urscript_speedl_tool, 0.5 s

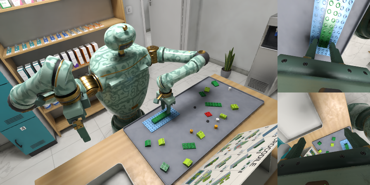R -238 390 341, -1 100 0, -36 0 93, 110. L 78 679 658, 0 100 0, -57 0 82, 35. Base. Camera 1542, -8 62 78, 99 13 0

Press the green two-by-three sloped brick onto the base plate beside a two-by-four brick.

speedl(in_tool([0.000, 0.000, 0.000, 0.00, 0.00, 0.00]), a=5) # right
rq_move(0) # right
speedl(in_tool([-0.195, -0.071, -0.018, 0.00, 0.01, -0.53]), a=5) # left
rq_move(175) # left
set_base([0.000, 0.000, 0.000])
